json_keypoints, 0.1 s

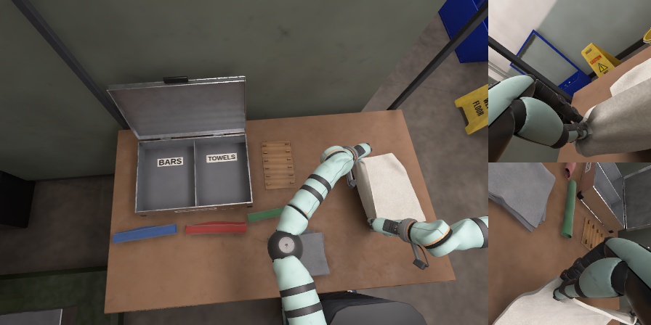R 416 -24 997, 14 -20 -97, 45 89 -12, 0, tips 12 34 106, 18 43 106, 4 45 107. L 655 -26 998, 16 -27 -95, -45 84 -31, 0, tips 14 -30 105, 18 -44 106, 3 -41 106. Base. Camera 339 402 1891, 34 -4 -94, -9 -100 0
{"right": {"points": [398.2, -0.2, 1113.6, 411.1, -32.9, 998.4, 420.0, -15.1, 996.1], "thumb": [12.2, 34.0, 105.9], "index": [18.0, 42.7, 105.7], "middle": [3.7, 44.5, 107.1]}, "left": {"points": [635.4, 5.8, 1111.7, 650.1, -17.9, 994.6, 659.1, -34.7, 1000.8], "thumb": [13.6, -30.4, 105.1], "index": [17.8, -43.8, 106.0], "middle": [3.3, -40.6, 105.5]}, "base": [0.0, 0.0, 0.000]}

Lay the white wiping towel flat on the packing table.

{"right": {"points": [397.5, 15.5, 1093.2, 409.8, -17.8, 978.1, 418.4, 0.1, 975.6], "thumb": [17.6, 74.0, 84.5], "index": [14.8, 18.4, 92.2], "middle": [4.1, 29.1, 98.6]}, "left": {"points": [637.1, 20.4, 1092.6, 650.3, -1.5, 974.9, 658.8, -18.7, 980.8], "thumb": [17.0, -65.8, 85.3], "index": [15.7, -20.1, 93.4], "middle": [4.5, -29.6, 98.3]}, "base": [-0.1, 0.0, 0.000]}
